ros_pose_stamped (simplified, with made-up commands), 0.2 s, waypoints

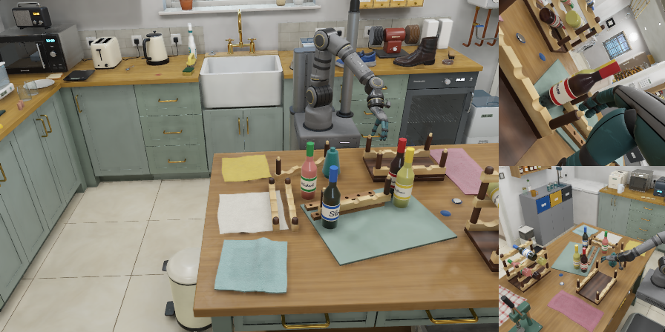R 427 183 160, 29 -19 -94, 95 16 26, 75, tips 12 -5 104, 20 83 105, 5 83 106. Base. Camera 1899 -311 908, -86 -2 -51, 0 100 -4
pose: {position: {x: 0.4266, y: 0.1828, z: 0.1602}, orientation: {x: 0.648, y: 0.741, z: 0.021, w: 0.174}}
gripper: {position: 0.0755}
thumb: {thumb_x: 0.0125, thumb_y: -0.0049, thumb_z: 0.1045}
index: {index_x: 0.0199, index_y: 0.0832, index_z: 0.1054}
middle: {middle_x: 0.0054, middle_y: 0.0831, middle_z: 0.1057}
base: {forward: 0.0000, left: 0.0000, turn_left: 0.000}

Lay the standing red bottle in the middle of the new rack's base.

pose: {position: {x: 0.4468, y: 0.1851, z: 0.1624}, orientation: {x: 0.569, y: 0.793, z: 0.021, w: 0.216}}
gripper: {position: 0.0756}
index: {index_x: 0.0199, index_y: 0.0834, index_z: 0.1054}
middle: {middle_x: 0.0053, middle_y: 0.0833, middle_z: 0.1057}
base: {forward: 0.0000, left: 0.0001, turn_left: 0.000}
